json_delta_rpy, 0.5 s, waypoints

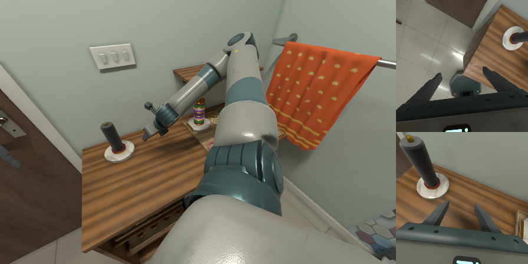R 528 -491 99, 62 -18 -76, -30 -96 -1, 80. L 601 -27 306, 0 0 -100, 0 -100 0, 128. Base. Head -66 41. Camera 88 -80 604, 30 -69 -66, -92 -40 0

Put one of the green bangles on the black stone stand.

{"right": {"position": {"x": -129.0, "y": -146.3, "z": -10.9}, "rotation": {"roll": -0.3, "pitch": 0.3, "yaw": -12.3}}, "left": {"position": {"x": 0.3, "y": 0.2, "z": -0.3}}}
